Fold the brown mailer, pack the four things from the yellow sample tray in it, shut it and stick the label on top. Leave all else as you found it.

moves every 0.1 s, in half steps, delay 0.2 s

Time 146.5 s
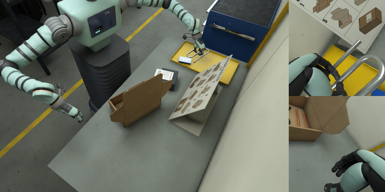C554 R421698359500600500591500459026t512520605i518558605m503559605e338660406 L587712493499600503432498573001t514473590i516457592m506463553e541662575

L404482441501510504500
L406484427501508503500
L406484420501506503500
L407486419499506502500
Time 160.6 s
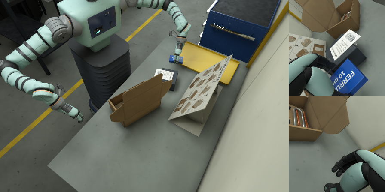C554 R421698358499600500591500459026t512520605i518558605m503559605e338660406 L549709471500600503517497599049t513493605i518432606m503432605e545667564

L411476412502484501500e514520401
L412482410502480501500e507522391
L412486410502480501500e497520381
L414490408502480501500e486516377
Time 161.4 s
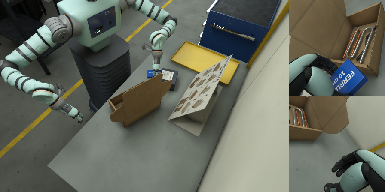C554 R420698358499600500591501459026t512520605i518558605m503559605e338660406 L514704432499600507493493599049t513493605i518432606m503432605e542674515

L425506401500490500500
L428508406500490500500
L443526424500492500500
L459546446498494499500
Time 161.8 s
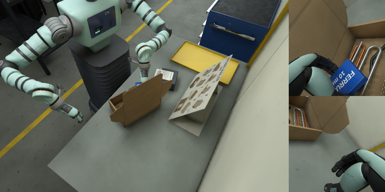C554 R420698358499600500591501459026t512520605i518558605m503559605e338660406 L495706407499600509485491598049t513493605i518432606m503432605e528672491

L479566474
L495580496
L503574505
L504558506
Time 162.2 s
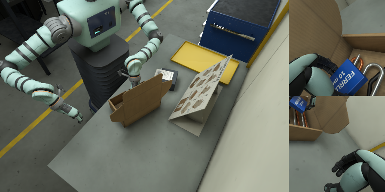C554 R420698358500600500591500459026t512520605i518558605m503559605e338660406 L489718399499600509482491598049t513493605i518432606m503432605e519677485

L503532503
hold
hold
L501498504
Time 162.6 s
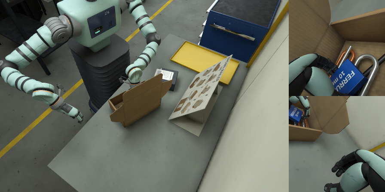C554 R420698358500600500591500459026t512520605i518558605m503559605e338660406 L490728399499600509482491598049t513493605i518432606m503432605e517680487

hold
hold
hold
L501496504
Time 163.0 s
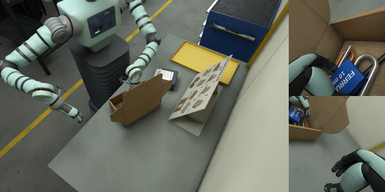C554 R420698358500600500591500459026t512520605i518558605m503559605e338660406 L490728399499600508482491598049t513493605i518432606m503432605e517680487

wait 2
L501498503
hold
Lt500489499i500506499m500504499
Lt500501500i500501500m500501500
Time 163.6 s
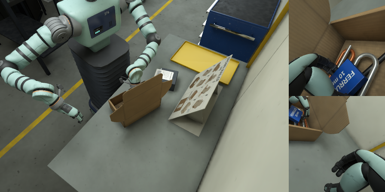C554 R420698358500600500591500459026t512520605i518558605m503559605e338660406 L490728400499600508482491598049t513493605i518432606m503432605e517681487

Li500499500m500499500
Lt500501500i500498500m500498500
Lt500501500i500497500m500497500
Lt500502500i500497500m500497500
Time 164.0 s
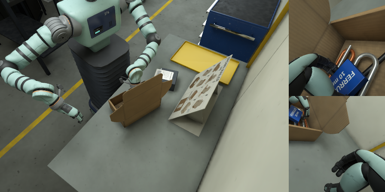C554 R420698358500600500591500459026t512520605i518558605m503559605e338660406 L490728400499600508482491598054t513496604i518430606m503430605e517681487

Lt500507500i500492500m500492500
Lt500505500
Lt500503500
Lt500499500
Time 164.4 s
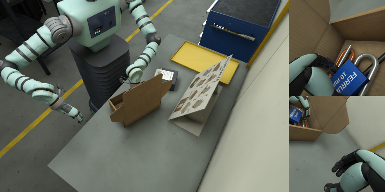C554 R420698358500600500591500459026t512520605i518558605m503559605e338660406 L490728400499600508482491598066t513501604i518422606m503423605e517681487

L501472504
L499428504
L502400507500498500500
L506392513498494499500
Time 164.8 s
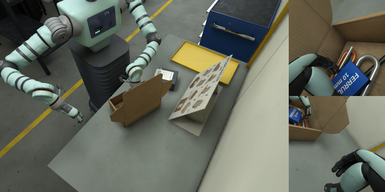C554 R420698358500600500591500459026t512520605i518558605m503559605e338660406 L490721400499600508482492598066t513500604i518422606m503422605e519678486

L513394530492486497500
L525400552487476494500
L530402567484468491500
L533404572483464488500e541470522
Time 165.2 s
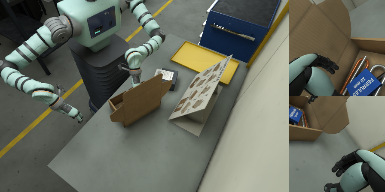C554 R420698358500600500591500459026t512520605i518558605m503559605e338660406 L494697407501600501469500595066t513500604i518421606m503421605e526672489

L527426558486470491500
L514464528
hold
hold
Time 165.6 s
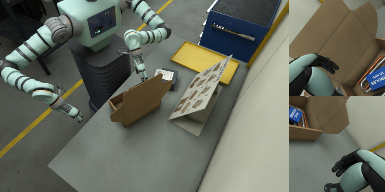C554 R420698358500600500591500459026t512520605i518558605m503559605e338660406 L498685416506600493454509588066t513500604i518421606m503421605e533668493

hold
R501490504e499484497 L499492504
R501476504e493448496 L498476506e499472502
R499460504e494418494 L498460506e501450504
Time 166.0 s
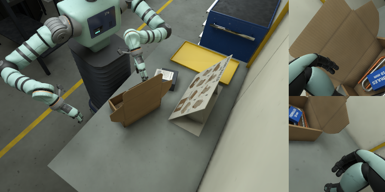C554 R421697358500600500591500459026t512520605i518558605m503559605e338659406 L498684416506600493454509588066t513500604i518421606m503421605e533667492

R497448503e494408494 L501450504e498440506
R499444504e497410495 L501446504e498438506
R499450504e500418494 L499450504e496442505
R501458503e501426496 L499458502e496450505
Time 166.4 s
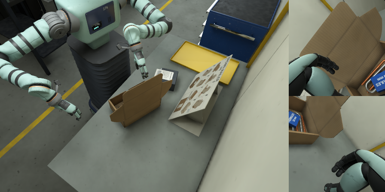C554 R420687358500600500591500459026t512520605i518558605m503559605e336640404 L498674416507600493454509588066t513500604i518421606m503421605e533655493

R502470501e504438495 L502470501e496458507
Re504458495 Le497478508
R499494502
hold
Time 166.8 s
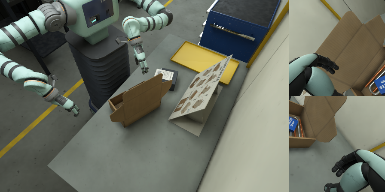C554 R420681358499600500591500459026t512520605i518558605m503559605e337626403 L498668416506600493454509588066t513500604i518421606m503421605e532646495

hold
hold
hold
B502496491
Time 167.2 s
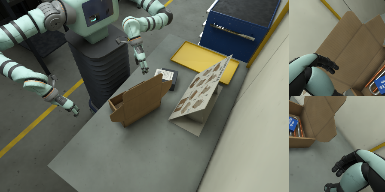C554 R420682358500600500591500459026t512520605i518558605m503559605e337626403 L498668416506600494454509588066t513500604i518421606m503421605e532646495

B505488473
B508482458
R494502494 B509479451
B508480454
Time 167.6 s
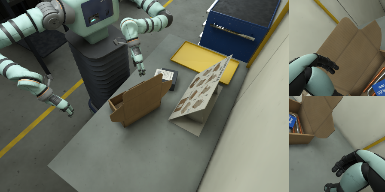C554 R406681354499600500587501451026t512520605i518558605m503559605e328626405 L489668405505600493462509592066t513500604i518421606m503421605e529646483

B506486467
hold
hold
hold
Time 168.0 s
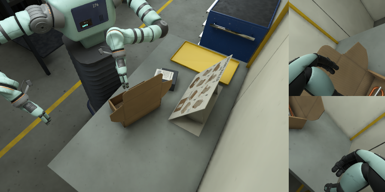C554 R390682350500600500583500444026t512520605i518558605m503559605e316626410 L477668394506600493470509595066t513500604i518421606m503421605e525646467

hold
hold
hold
hold
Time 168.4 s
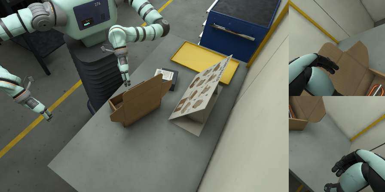C554 R392681352499600500583500444026t512520605i518558605m503559605e317626410 L479668396505600492469509595066t513500604i518421606m503421605e525646467

hold
hold
hold
R549496506511512487500t500498500i500502500m500502500 L538462494492488497500t500496500i500502500m500503500
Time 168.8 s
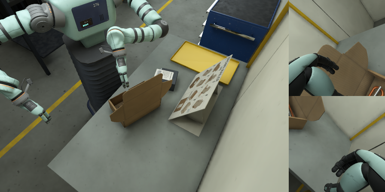C554 R392681351500600500583500444026t512520605i518558605m503559605e317626410 L478668395505600492469509595066t513500604i518421606m503421605e525646467

R594500504521524473500e537546458 L573428482487476496500t500491500i500508500m500509500
R611498501525526470500e547566454 L594424485487474496500t500488500i500511500m500512500
R615498502525526470500 L597436492487476496500t500488500i500511500m500512500
R613498508523528468500 L583456485485476495500t500489500i500511500m500512500
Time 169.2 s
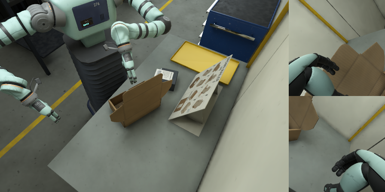C554 R408682352515598512574497433029t512519604i518560605m503560605e323634403 L491657392509599486457516589053t513493605i518428606m503429605e529640469

R613498510523528468500 L561482476485476495500t500489500i500511500m500507500
R605498507523526470500 L532510479491484495500i500506500m500505500
R597498507522524472500 L511532487t499497500i500505500m500504500
R590498507520522473500 L505540491t500501500m500501500
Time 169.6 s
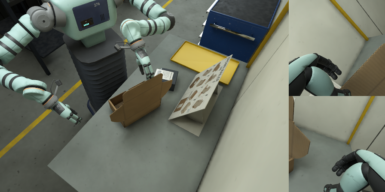C554 R436682353542587525557496418029t512519604i518560605m503561605e336648395 L505654387515597479444525579028t513480605i518440606m503440605e531639471

R586500507516520476500 L506538496498500499500t500494498i500507498m500503499
R584500507516520476500 L504522499t500499500i500501500m500501500
R577498509516520478500 L501504503t500499500
R546498507511512487500
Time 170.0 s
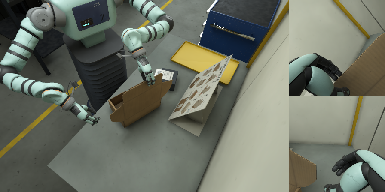C554 R455682354561574528543499410029t512519604i518560605m503561605e349659393 L507661385515597479444526579022t513478604i518445605m503442605e531643472

hold
R501496503
hold
hold
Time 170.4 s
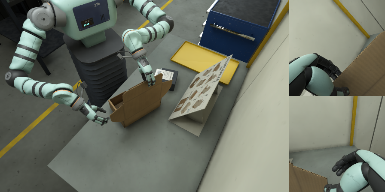C554 R459682354565571529540500408029t512519604i518560605m503561605e353663393 L506661385515597479444526579024t513479604i518443606m503442605e531643472

hold
Lt500495500i500506500m500505500
hold
Li500506500m500505500
Lt500496500i500507500m500505500
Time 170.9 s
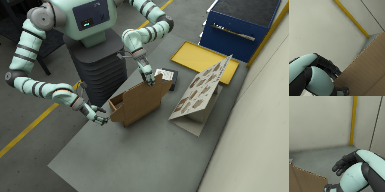C554 R459682354565571528540500408029t512519604i518560605m503561605e354663393 L506661385515597479444526579016t513475604i518448606m503446605e531643472

Lt500496500i500506500m500505500
Lt500496500i500507499m500505500
Lt500496500i500507499m500506500
Lt500496500m500505500
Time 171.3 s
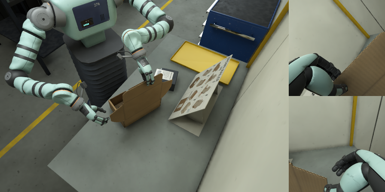C554 R459682354565571528540500408029t512519604i518560605m503561605e354663393 L506661385515597479444526579006t513471604i518455605m504452605e531643472

Lt500495500i500503500m500506500
Lt500494498i499504498m500502499
Lt502482493i498512494m500504497
Lt503472485i498520489m501508494
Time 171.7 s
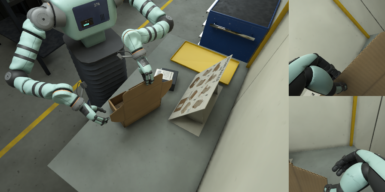C554 R459682354565571528540500408029t512519604i518560605m503561605e354663393 L506661385515597479444526579001t513470605i518457606m503456606e531643472

Lt504470483i499521488m501509494
Lt504470484i500522488m501510495
Lt504472484
hold
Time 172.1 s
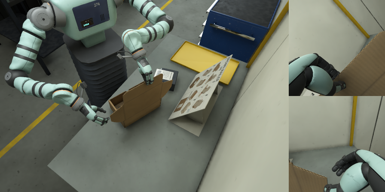C554 R459682354565571528540500408029t512519604i518560605m503561605e354663393 L506661385515597479444526579000t513467604i518458605m507457605e531643472

Lt503471484m497510494
hold
hold
L499494504
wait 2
L486502523486500491500
L473508542471500480500
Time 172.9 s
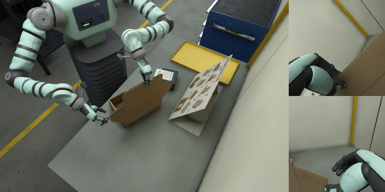C554 R459682354565571528540500408029t512519604i518560605m503561605e354663393 L506661385515597479444526579000t514467604i518458605m507457605e530643472

L469516549466500474500
L470528547465500473500e501544528
R501498503 L474538540463500473500e499542527
L479548531461500472500e496542526
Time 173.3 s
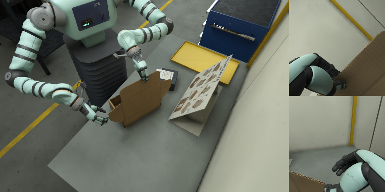C554 R458682354565571528540500408029t512519604i518560605m503561605e354663393 L501662393529587460450550571000t514467604i518458605m507457605e531651477

L486558523461500472500e491540522
L493564515459500470500e488538517
L497562508458500469500i497523488m497510495e482538511
L499558504458500469500e477538505
